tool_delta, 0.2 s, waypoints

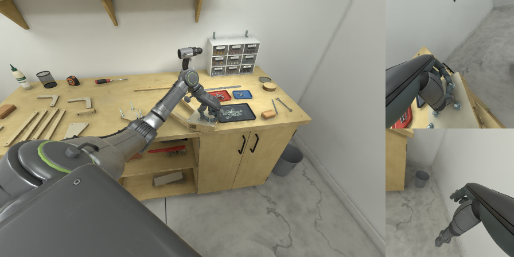R 772 570 135, 0 100 0, 59 0 81, 114, tips 18 -13 147, 25 124 148, 5 125 149, -15 125 145, -33 123 122. L 88 585 657, 0 100 0, -99 0 16, 0, tips 18 -41 128, 23 -65 130, 8 -54 75, -12 -51 67, -26 -50 61. Camera 1545, 0 70 72, 100 0 0

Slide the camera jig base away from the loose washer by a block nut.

R500500500 L501499502500500500501t500501500i500499500m500500500r500500500l500500500
